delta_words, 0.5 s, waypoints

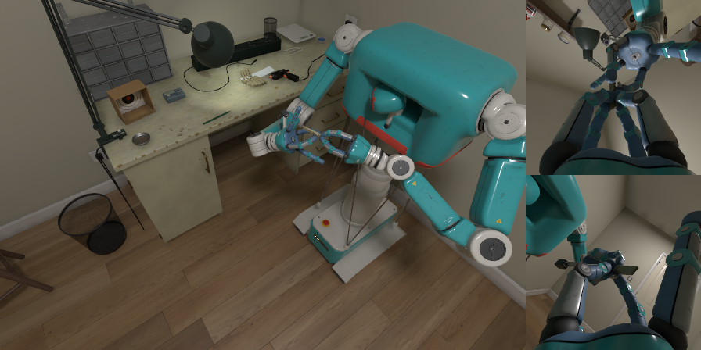R 155 556 611, 78 -51 -37, -45 -3 -89, 10, tips 0 -14 123, 97 0 108, 0 10 121, -96 0 109. L 179 544 593, -90 -10 43, -4 99 14, 3, tips 0 8 122, 5 0 122, 0 -8 123, -4 0 123. Camera 1540, 0 77 64, 100 -1 0

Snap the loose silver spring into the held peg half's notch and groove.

R left 1 tipaway 0 close 1t500501500i499500501m500500499r500500499 L right 0 tipaway 0 close 3t499476483i473496479m499537463r533497467
